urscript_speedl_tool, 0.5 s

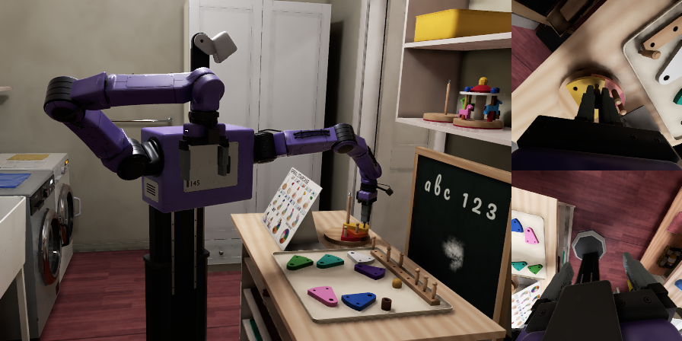R -120 246 1125, 0 100 0, -81 0 -59, 94. L 489 594 1901, -2 100 0, -59 -2 -81, 14. Base. Camera 1505, 1 21 98, 100 -3 0

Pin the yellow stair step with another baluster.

speedl(in_tool([0.000, 0.000, 0.000, 0.00, 0.00, 0.00]), a=5) # right
rq_move(0) # right
speedl(in_tool([0.000, 0.000, 0.048, 0.00, 0.00, 0.00]), a=5) # left
rq_move(255) # left
set_base([0.000, 0.000, 0.000])
